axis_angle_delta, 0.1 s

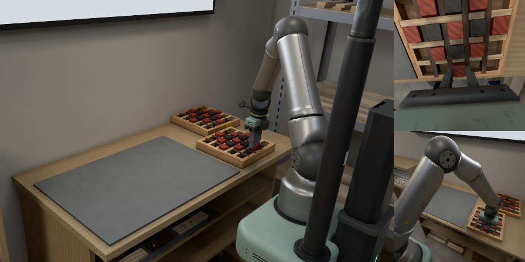R 417 -309 860, 0 0 -100, 2 -100 0, 30. Camera -338 930 1530, 60 -69 -40, -74 -67 6

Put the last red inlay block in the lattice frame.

position: 0.0 0.0 -0.8; gripper: 0.0
